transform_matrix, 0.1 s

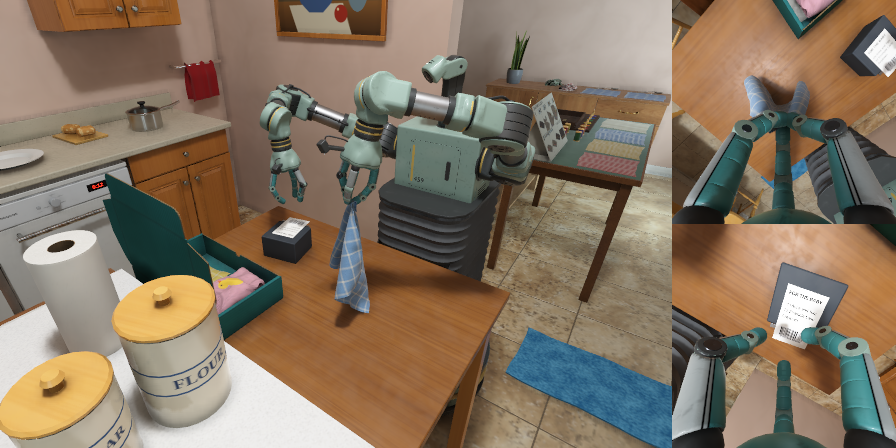R 428 -311 183, 0 18 -98, 0 -98 -18, 45, tips 0 -31 147, 26 16 147, -26 15 147. L 550 -5 311, 15 -17 -97, -19 -97 15, 0, tips 0 9 145, 5 2 146, -7 -6 147. Base. Camera 1216 465 710, -69 -53 -50, -60 80 -1
right matrix: 1.000 -0.003 0.001 0.428 -0.003 -0.984 0.179 -0.311 0.001 -0.179 -0.984 0.183; gripper: 0.045; thumb: 0.000 -0.031 0.147; index: 0.026 0.016 0.147; middle: -0.026 0.015 0.147
left matrix: 0.970 -0.193 0.145 0.550 -0.166 -0.970 -0.175 -0.005 0.175 0.145 -0.974 0.311; gripper: 0.000; thumb: 0.000 0.009 0.145; index: 0.005 0.002 0.146; middle: -0.007 -0.006 0.147
base: 0.000 0.000 0.000

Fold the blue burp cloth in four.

right matrix: 1.000 -0.003 0.002 0.428 -0.003 -0.984 0.177 -0.311 0.002 -0.177 -0.984 0.182; index: 0.027 0.015 0.147
left matrix: 0.989 -0.059 0.134 0.512 -0.037 -0.986 -0.161 -0.022 0.141 0.155 -0.978 0.337; gripper: 0.039; thumb: 0.000 -0.017 0.126; index: -0.029 0.017 0.112; middle: 0.027 0.016 0.112
